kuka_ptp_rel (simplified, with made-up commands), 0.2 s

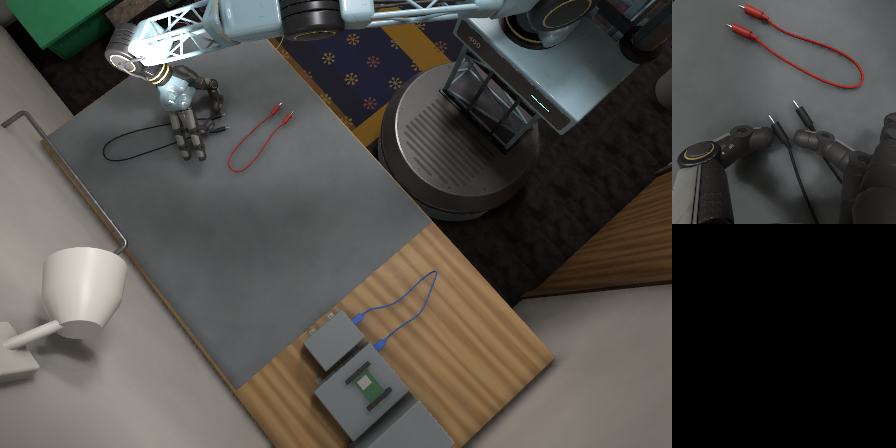R joints 29 78 -24 46 -143 -92 96, 713 -425 9, -22 50 -84, 86 51 8, 23, tips 0 -25 158, 30 125 157, 0 22 160, -30 125 157. Torso joints 474. Camera 831 188 1207, -13 -14 -98, -74 67 0

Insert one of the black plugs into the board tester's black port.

GRIP(14.5)
SET_thumb({thumb_x 0.0, thumb_y 1.0, thumb_z 0.0})
SET_middle({middle_x 0.0, middle_y -2.0, middle_z 0.0})
